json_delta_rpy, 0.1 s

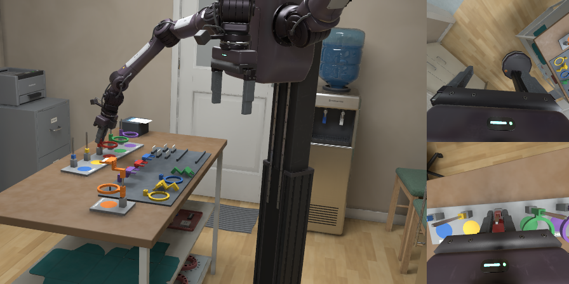R 372 -684 81, 21 -27 -94, -78 -62 0, 21. L 424 374 459, 0 0 -100, 0 -100 0, 110. Base. Camera 1001 1205 661, -52 -81 -28, -85 53 5

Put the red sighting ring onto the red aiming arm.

{"right": {"position": {"x": 0.1, "y": -0.6, "z": -0.4}, "grip": 0.27}}
